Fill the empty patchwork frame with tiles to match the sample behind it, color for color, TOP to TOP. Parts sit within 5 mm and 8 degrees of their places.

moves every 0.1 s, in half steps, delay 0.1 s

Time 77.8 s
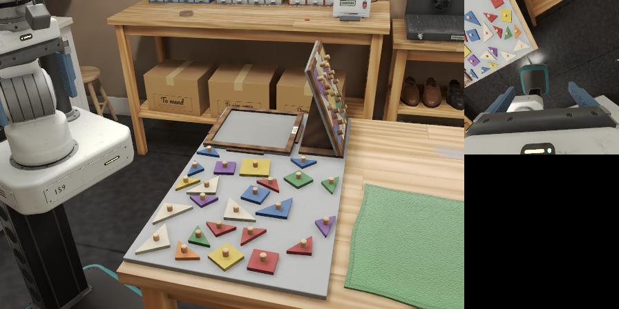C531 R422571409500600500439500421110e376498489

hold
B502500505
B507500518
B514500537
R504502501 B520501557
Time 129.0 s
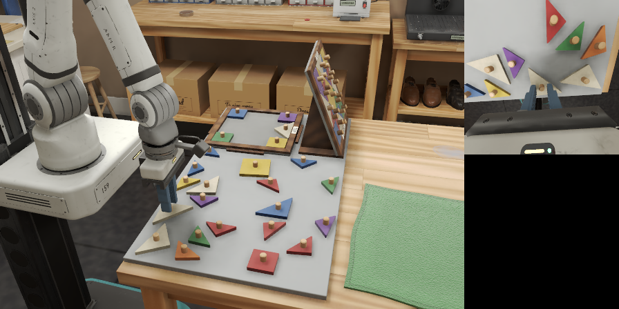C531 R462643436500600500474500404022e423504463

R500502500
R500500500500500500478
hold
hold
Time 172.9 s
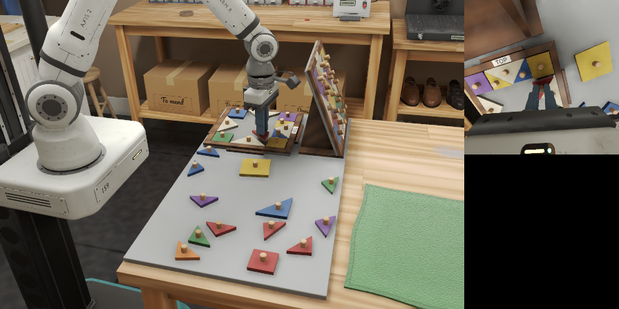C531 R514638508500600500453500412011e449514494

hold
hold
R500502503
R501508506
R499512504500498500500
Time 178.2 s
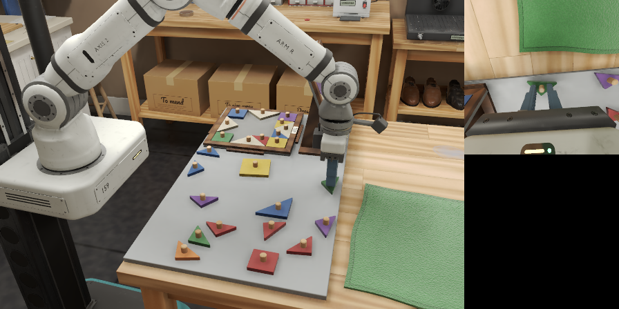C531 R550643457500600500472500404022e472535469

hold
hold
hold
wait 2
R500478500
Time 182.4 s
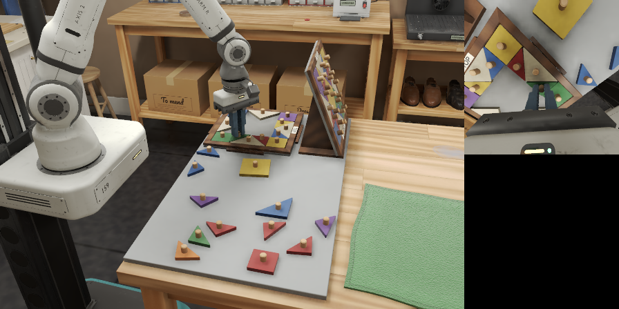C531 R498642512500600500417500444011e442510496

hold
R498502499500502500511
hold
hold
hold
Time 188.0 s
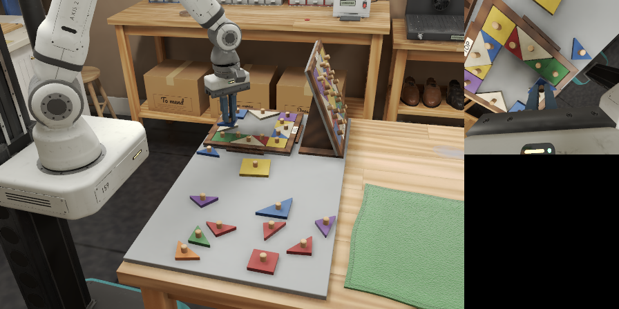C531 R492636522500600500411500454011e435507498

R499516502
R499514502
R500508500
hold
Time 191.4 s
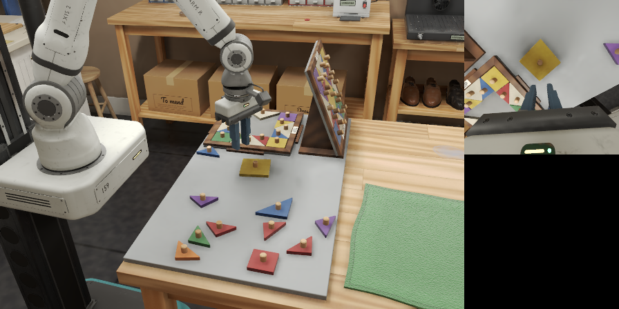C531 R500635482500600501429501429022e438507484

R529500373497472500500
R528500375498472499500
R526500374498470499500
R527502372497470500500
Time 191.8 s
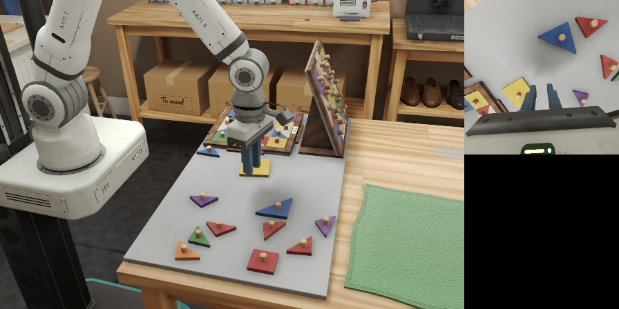C531 R506635455500600501446501416022e442510472

R526504374497472500500
R527508379497474500500
R522512399499478502500
R517514422500482500500
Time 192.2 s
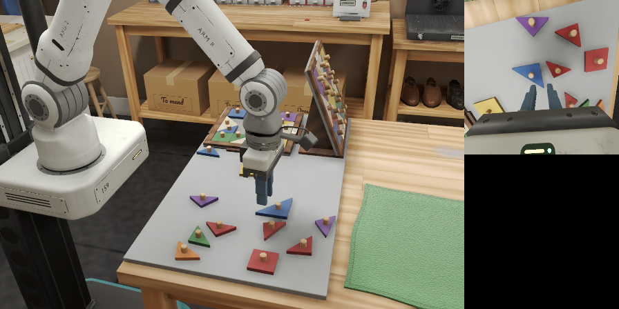C531 R512636429500600501464500407022e447516459

R511510453498488499500
R504504478
R502506494
R501510498
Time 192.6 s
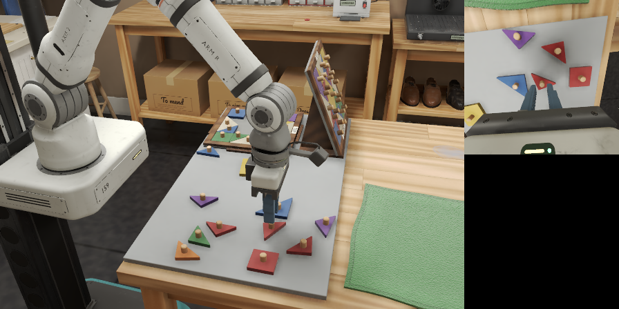C531 R514638421500600500471500404022e451520453

hold
hold
hold
hold
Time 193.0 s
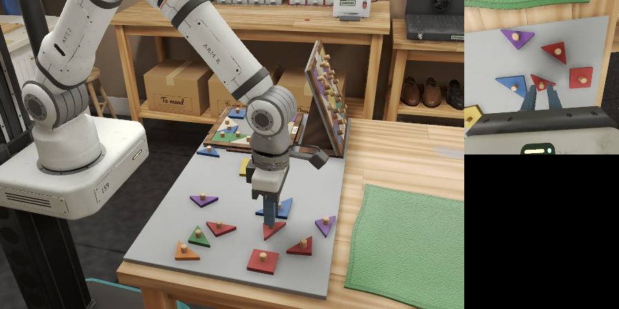C531 R514640421500600500470500404022e451520453

R500510500
R500518500
R500520500
R500514500
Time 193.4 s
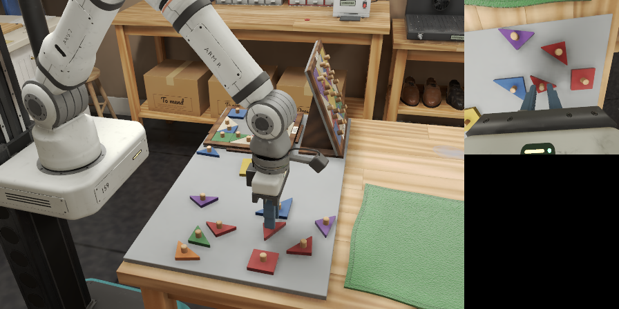C531 R514642420500600500470500404022e452521452

R499508502
hold
hold
R498500499500500500478
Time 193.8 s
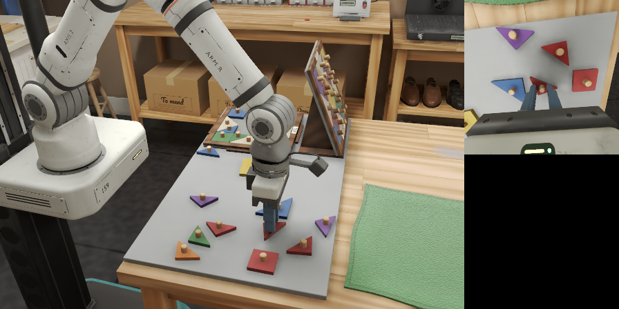C531 R514644421500600500470500404022e453522452

hold
hold
R500498500
hold
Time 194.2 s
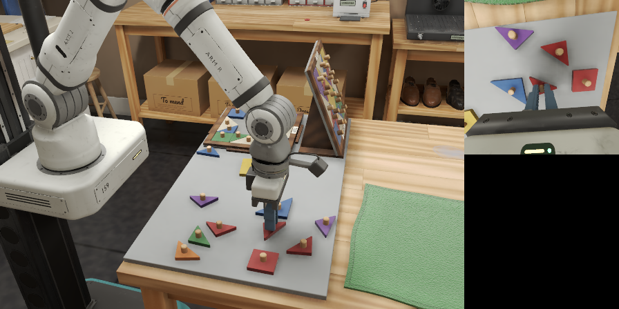C531 R514644420500600500470500404011e453522452

hold
hold
R500478500
R500458503
R500450507500502500500
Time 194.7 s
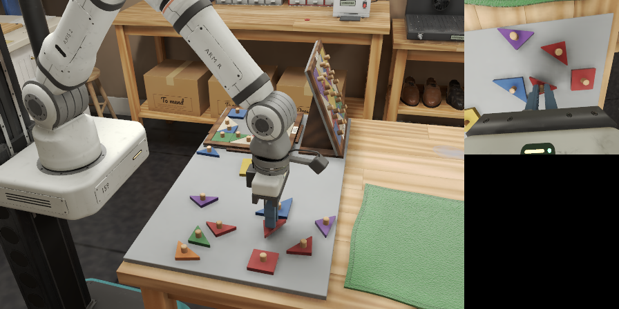C531 R514640420500600500470500404011e452521452

R498454519500508500500
R492468550500522500500
R488480584500538500500
R486490610500548500500
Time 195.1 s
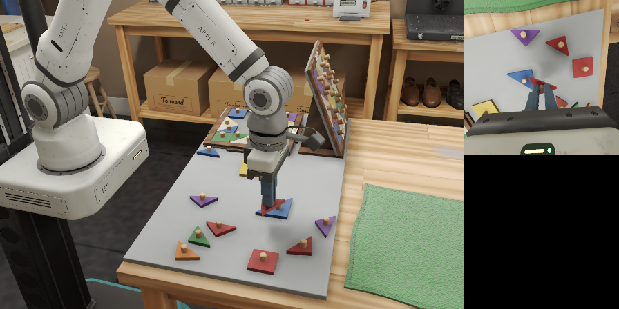C531 R513632428500600500459500409011e447516457

R484496623502554501500
R481500627503558500500
R480500628503558500500
R482500629501558498500
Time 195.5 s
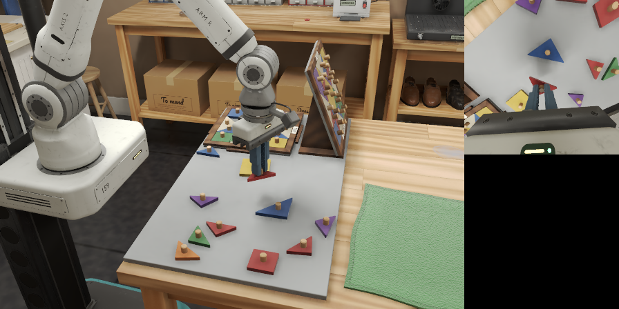C531 R509632454500600500426500432011e443511469

R483500628500558500500
R483500628502558501500
R483498628503558500500
R482500629503560500500
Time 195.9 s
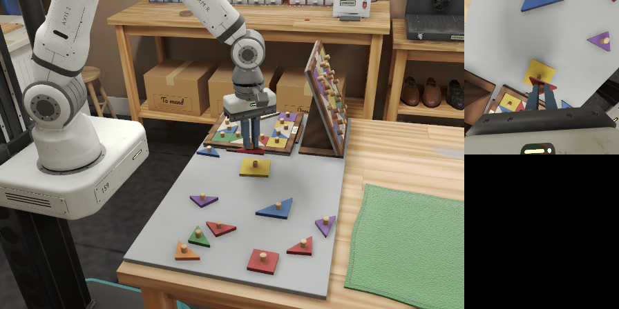C531 R505632482500600499405500469011e439508481

R483500631503560500500
R484500629503558500500
R483500628503558500500
R483506628502558501500
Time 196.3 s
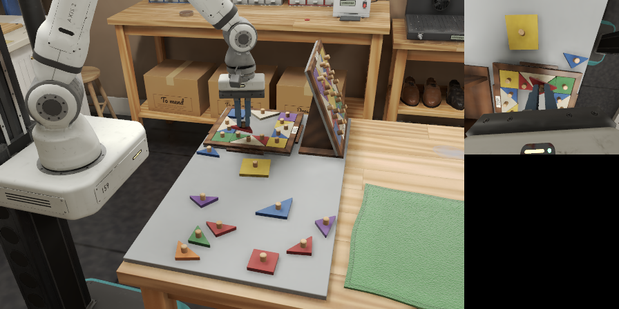C531 R501632509500600500401500513011e437507492

R484512623502554501500
R488516604501546498500
R491516578501536498500
R495514546502522501500
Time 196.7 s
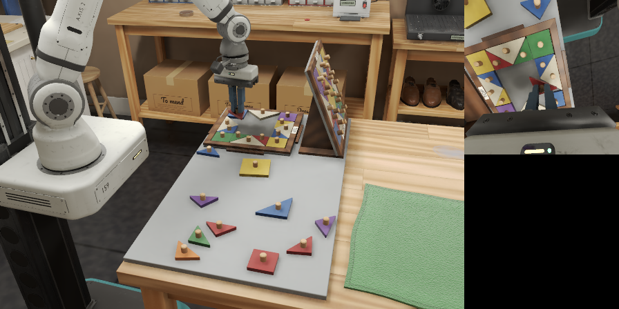C531 R497634533500600499412501548011e438509503

R500510523502510501500
R500512507
R499516502
R500514500
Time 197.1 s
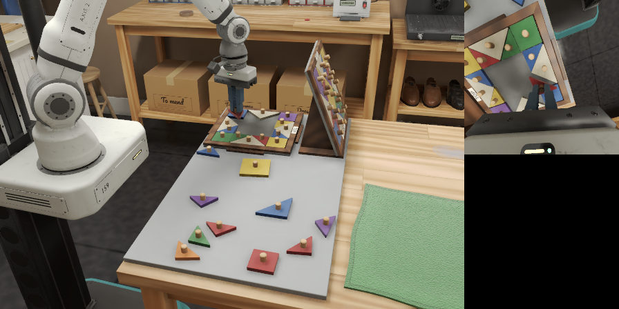C531 R497637538500600500416500554011e440511507

R500508500
hold
hold
hold
R501510498500502500500
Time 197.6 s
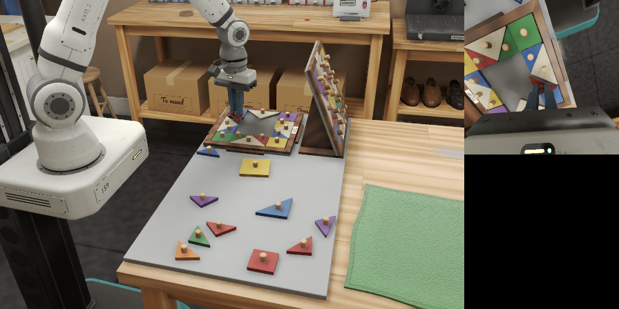C531 R497638538500600500416500554011e441512507

R500518500
R497518500
R495510504
R496504502
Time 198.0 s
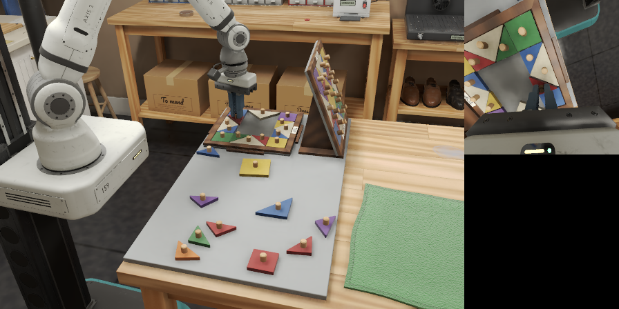C531 R497641538500600500416500555011e442513508

R499502502
R500502500
hold
hold
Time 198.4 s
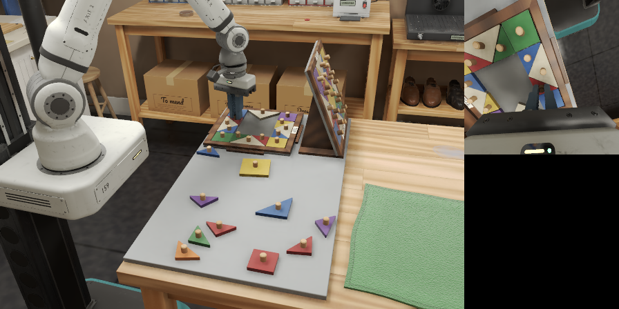C531 R496642538500600500416500555011e443513509

R500500500500500500511
hold
hold
hold
hold
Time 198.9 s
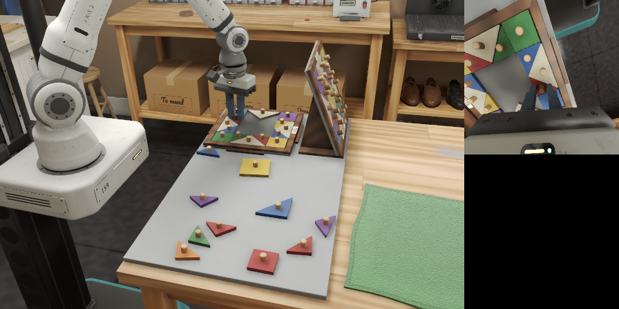C531 R496642538500600500416500555022e443513508

hold
R500486500
R500472500
R498468493
R497476480500498500500
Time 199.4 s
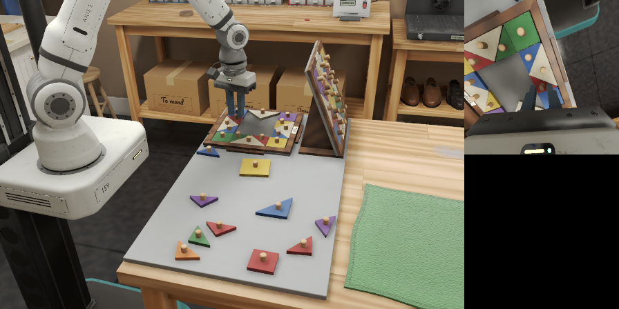C531 R496639538500600500416500555022e441512508

R496484449500492500500
R493490417500488500500
R490494392500484500500
R489498379500482500500
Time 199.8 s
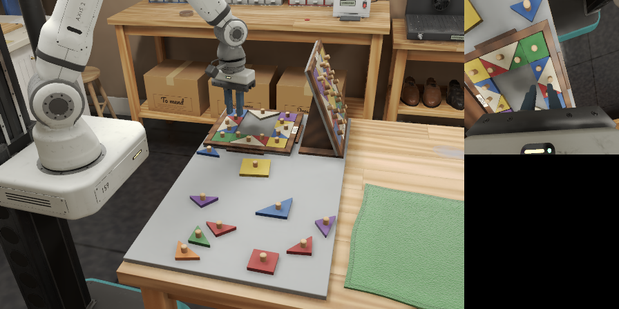C531 R496635528500600500414500551022e437509501

R490500374498482499500
R490500372497480500500
R489500373497480500500
R489500373497482500500
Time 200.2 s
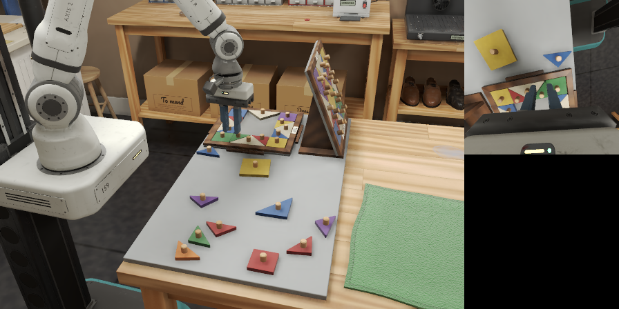C531 R494635501500600501408500538022e434506490

R490500372499482502500
R490500372500480500500
R492500373498480499500
R490500372497482500500
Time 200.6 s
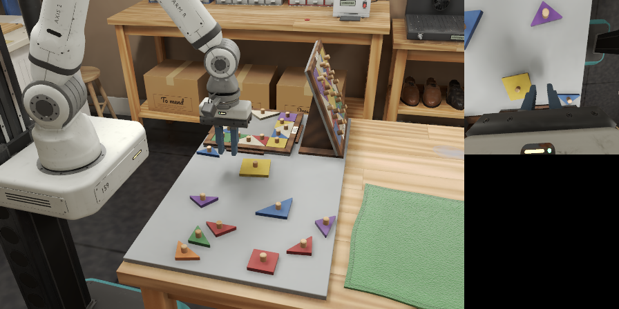C531 R492635474500600501403500525022e433505479

R490500372497482500500
R490502372497480500500
R490504374497480500500
R492508378497482500500
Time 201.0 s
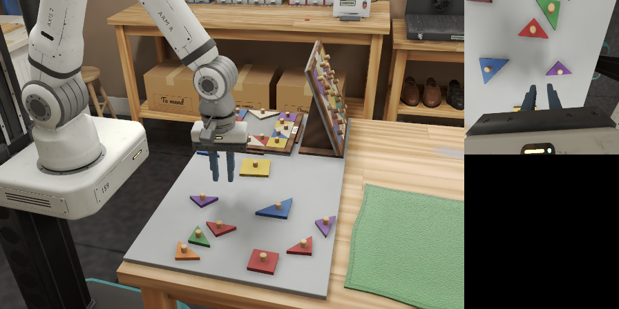C531 R490635447500600501401500511022e433506468

R493512397499486502500
R495512421499488502500
R498510453
R499508479497496500500
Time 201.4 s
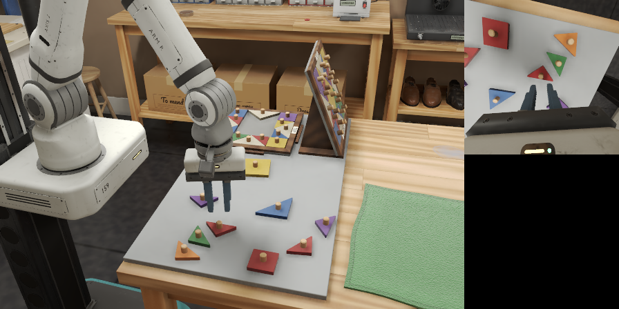C531 R489637425500600501400500500022e435510457

R499506492
R500508497
hold
hold
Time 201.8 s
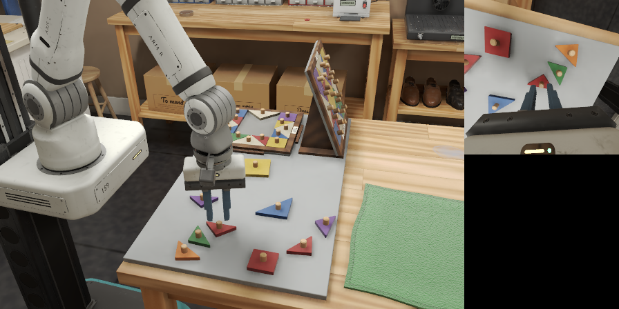C531 R488639422500600500400500498022e436511455

hold
R500510500
R500520500
R501520498
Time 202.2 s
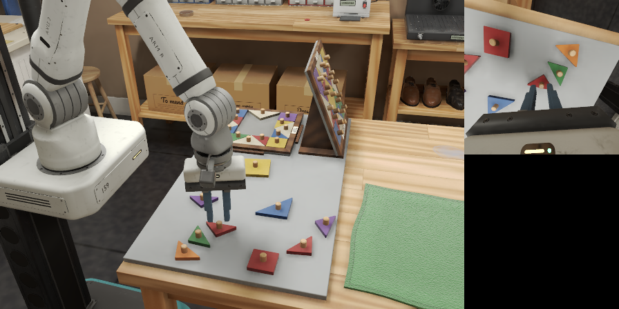C531 R488640422500600500400500498022e437511455

R500514500
hold
R500502500
hold
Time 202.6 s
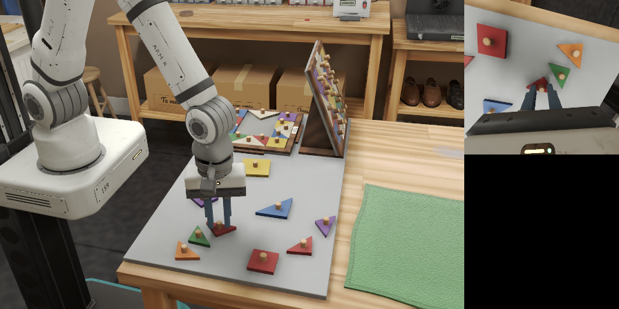C531 R488644422500600500400500498022e439513454

R500500500500500500478
hold
hold
hold
hold
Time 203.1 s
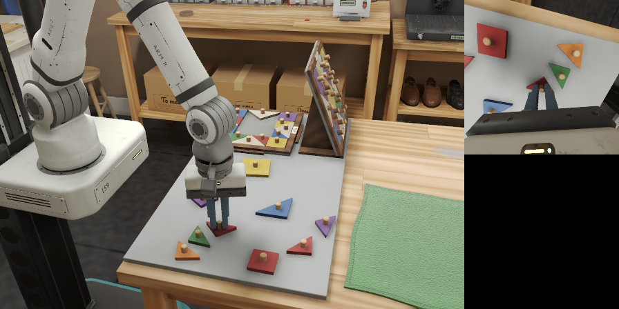C531 R488644422500600500400500498011e439513454

hold
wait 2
R500478500
R500458500
R500450507500502500500
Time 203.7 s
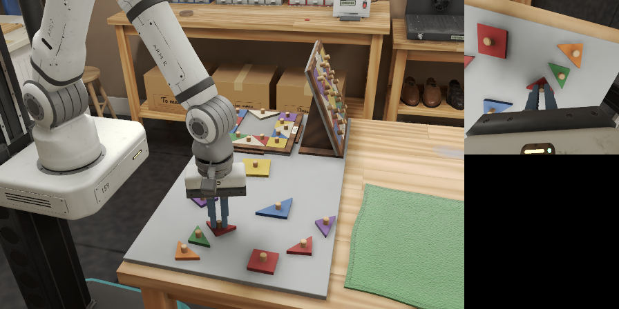C531 R489642422500600500400500498011e438512454

R503454520500504500500
R510466553500510500500
R514480587500516500500
R519492613500520500500
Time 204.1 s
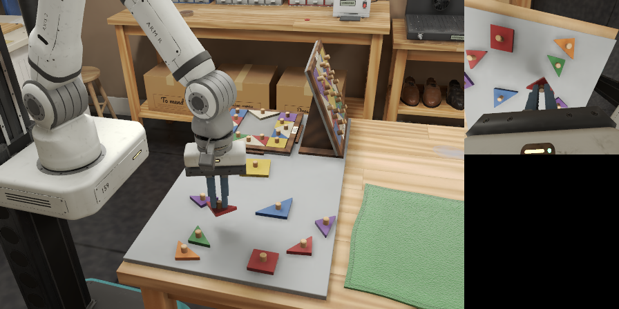C531 R489633427500600500400500502011e433508460

R520498626501522498500
R519500633503524500500
R521498634503524500500
R522500633503524500500
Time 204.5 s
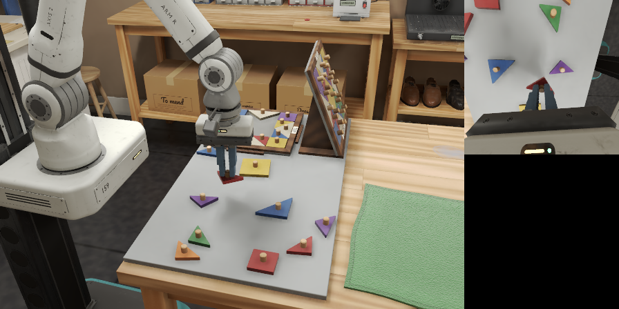C531 R493632453500600499402500518011e432505472

R522502633503524500500
R521500634503524500500
R521500634501524498500
R522500633501524498500
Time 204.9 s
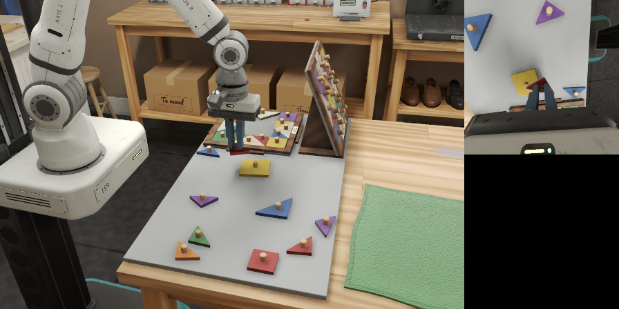C531 R498631481500600500406500535011e433505482

R524502634503524500500
R524502634502524501500
R521502634502524501500
R522506633503524500500
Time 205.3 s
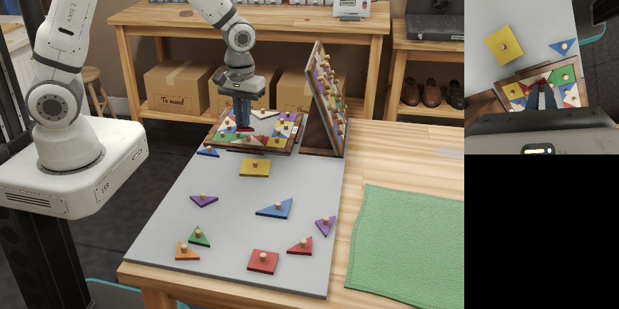C531 R502632510500600499414501552011e438508494

R521512627503522500500
R519516607503518500500
R515518582501516498500
R508514549
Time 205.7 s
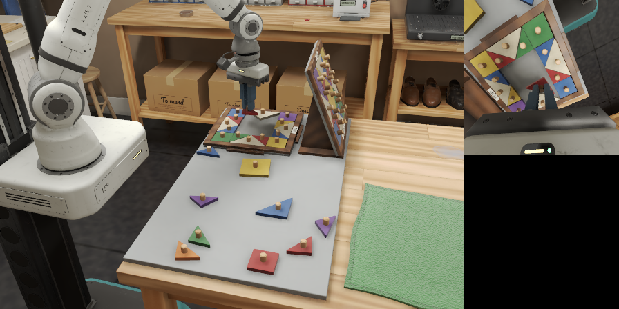C531 R506634536500600500424500564011e443513506

R505510524500504500500
R502512507
R500516500
R500514500
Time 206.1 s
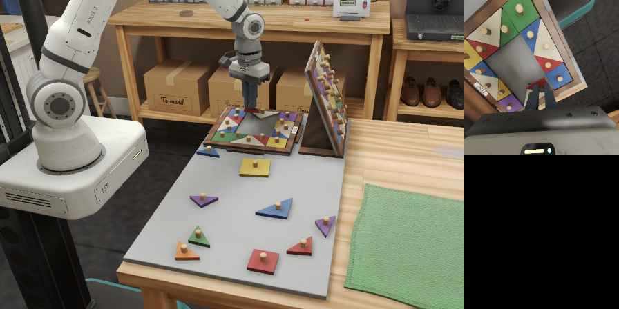C531 R507636543500600500427501568011e446516510

R500508500
R500504500
hold
hold
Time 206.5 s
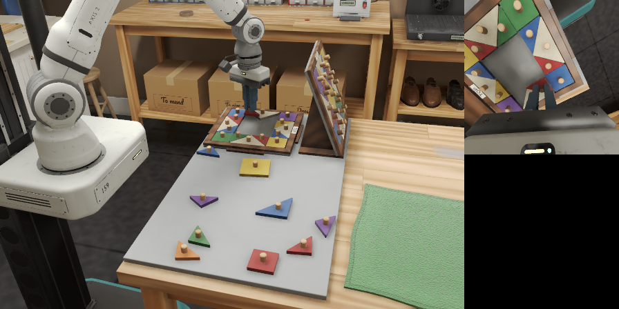C531 R507639543500600500427500568011e447516511

hold
R500508500
R500516500
R499516502
R498510506
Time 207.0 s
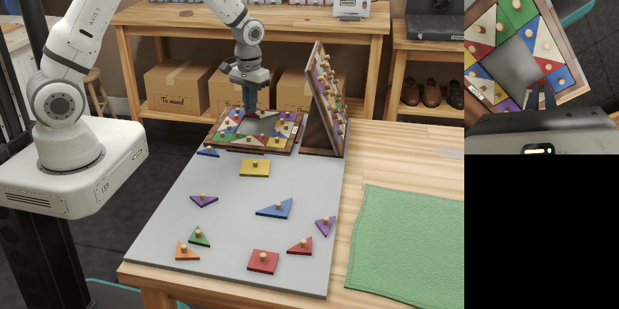C531 R507640543500600500427500568011e448517511

R498506506
R499504502
hold
hold
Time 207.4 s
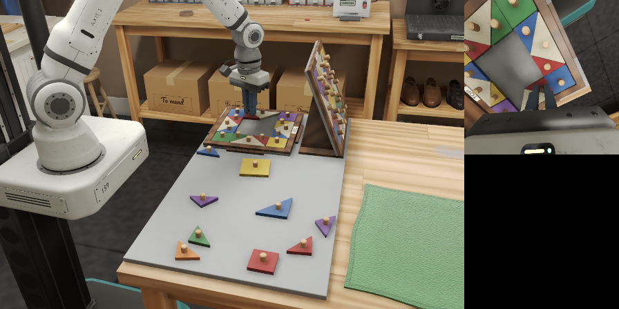C531 R507642544500600500427500568011e449518512

R500502500
hold
R500502500500500500511
hold
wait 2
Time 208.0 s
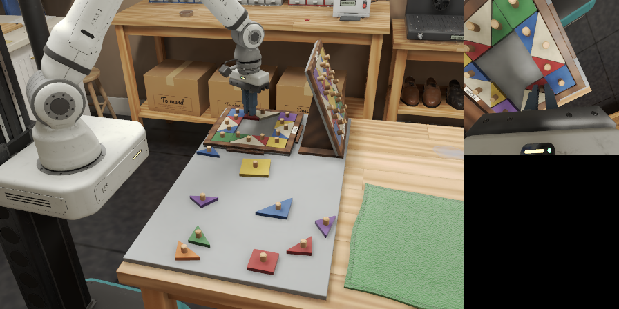C531 R506642544500600500427500568016e449518512

R500498500
hold
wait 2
R500486500
R500472500
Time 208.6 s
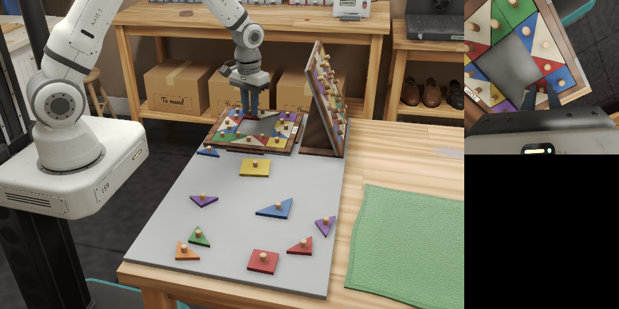C531 R507642544500600500427500568022e449518512

R498468493
R496476482500502500500
R492484448500506500500
R486490416500510500500
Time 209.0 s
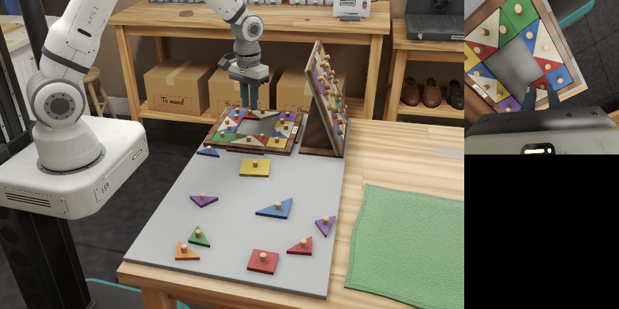C531 R506637542500600500427500568022e446515510

R484494389500514500500
R485496378500516500500
R488500370500514500500
R494500370500514500500
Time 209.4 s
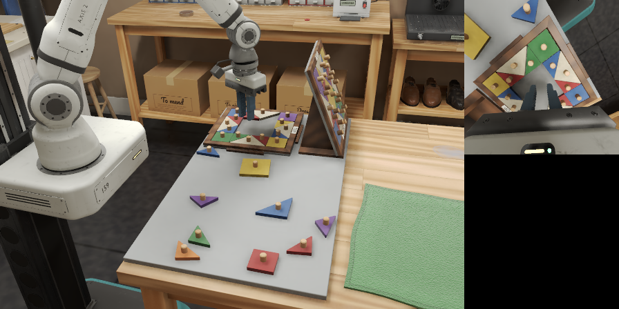C531 R504635521500600500434500575022e442510499

R501500370499516502500
R508500370499516502500
R517500369497516500500
R524500370498514499500
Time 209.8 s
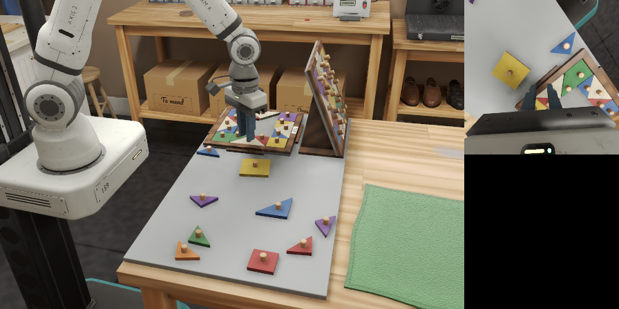C531 R504635493500600501443499582022e441509486

R532500373498514499500
R539500376497516500500
R548500378497516500500
R557500380500516500500
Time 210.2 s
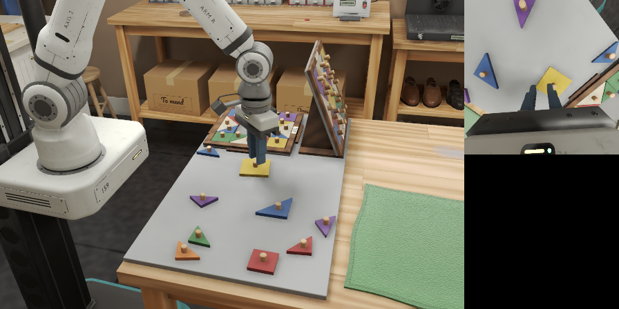C531 R510635465500600500452500588022e445511475

R566500384500516500500
R572502389497514500500
R579506397497514500500
R582508406498514499500
